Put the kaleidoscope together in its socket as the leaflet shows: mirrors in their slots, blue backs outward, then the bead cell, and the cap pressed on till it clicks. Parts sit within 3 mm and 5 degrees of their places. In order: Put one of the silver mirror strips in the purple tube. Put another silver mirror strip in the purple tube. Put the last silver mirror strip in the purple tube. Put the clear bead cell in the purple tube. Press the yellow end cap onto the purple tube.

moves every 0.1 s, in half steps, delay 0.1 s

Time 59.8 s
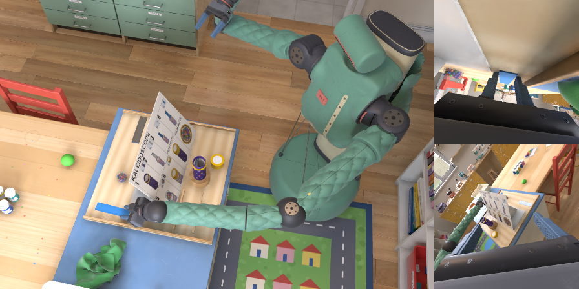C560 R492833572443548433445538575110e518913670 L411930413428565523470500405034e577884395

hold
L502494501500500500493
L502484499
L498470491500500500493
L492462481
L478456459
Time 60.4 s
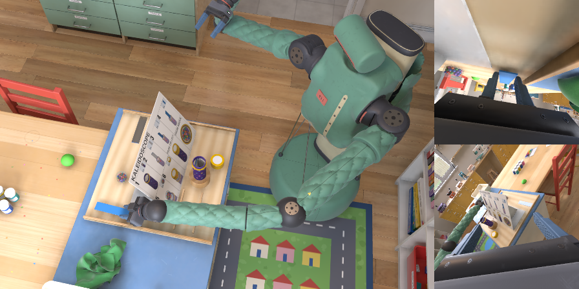C560 R492833572443548434445538575110e518913670 L410927412428565523470500405034e577882395

L468458442
L477472455
hold
hold
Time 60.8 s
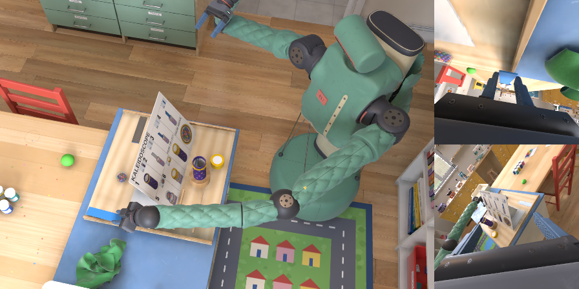C560 R492833572443548434445538575110e518913670 L405920403428566523469500405034e571880402

hold
hold
hold
hold
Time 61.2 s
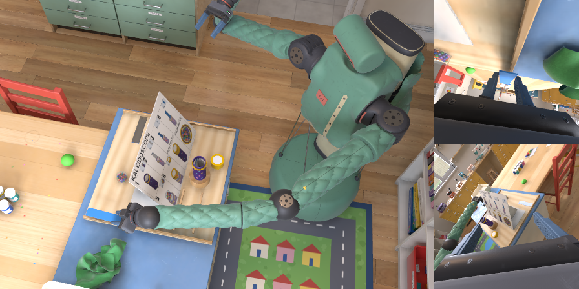C560 R492833572442548434445538575110e518912670 L405920403428565523470500405034e571880401

L501500502
hold
L504498501
hold
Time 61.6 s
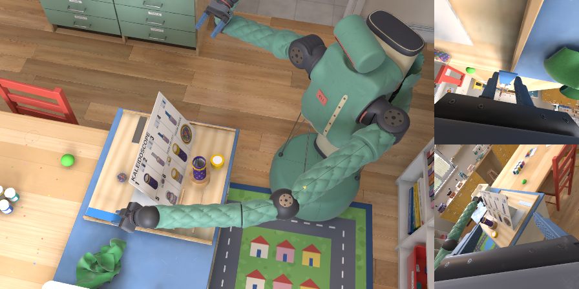C560 R492833572443548433445538575110e518913670 L405920403428565523470500405034e571880402

hold
L518478488489504501500
L536458474476508504500
L556436459465514507500
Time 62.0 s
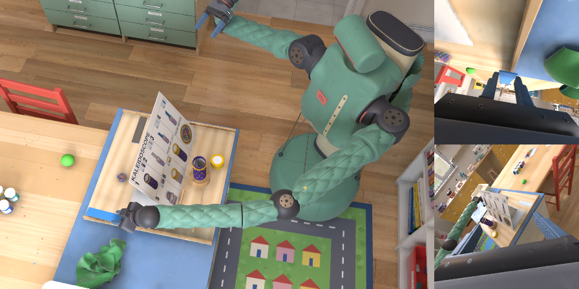C560 R492833572443548433445538575110e518913670 L406919403428566522469497405034e572879400

L569424456457518507500
L576416456453520504500
L579416461452520502500e555416448
L581420467451520499500e560414454
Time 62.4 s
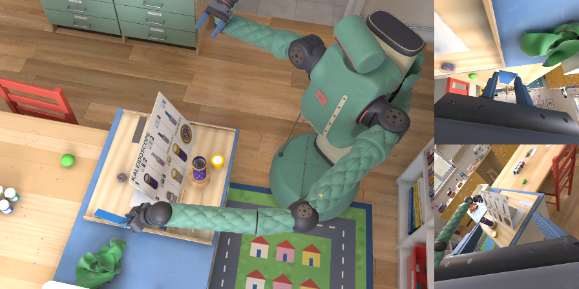C560 R492833572442548433445538575110e518913670 L419904394426567510460468414034e586866383

L581424474453520498500e558412461
L584428481453520496500e554418469
L588422486452520494500
L592424497453520490500
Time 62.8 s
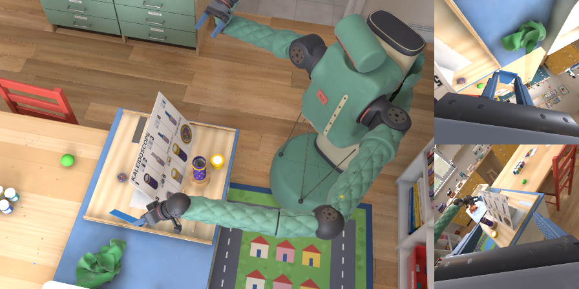C560 R492833572443548433445538574110e518913669 L436888389427568496449442437034e602848372

L594424504454522488500
L593430516454522486500
L593434524455522484500
L592436537455522482500e539416508
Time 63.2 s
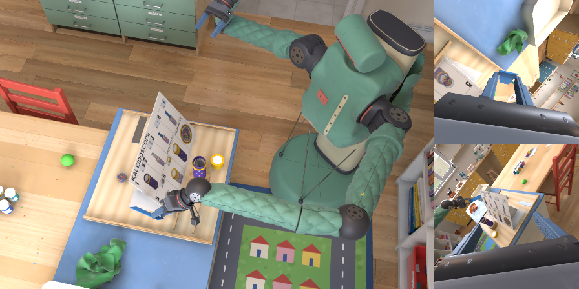C560 R492833572443548433445538575110e518913669 L455873389431570483436430468034e616832367

L591440547456522480500e533412517
L584448559458524479500e520416526
L581452571459524475500
L570460580462522473500
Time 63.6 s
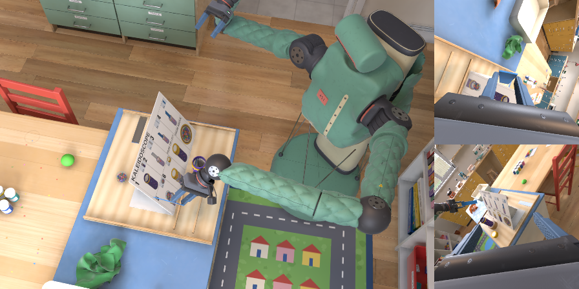C560 R492833572443548433445538575110e518913669 L473860399436571471425434503034e627815368

L563468591462522471500
L550478602463524469500e462424565
L538484607463526469500e449424576
L524490612465526468500
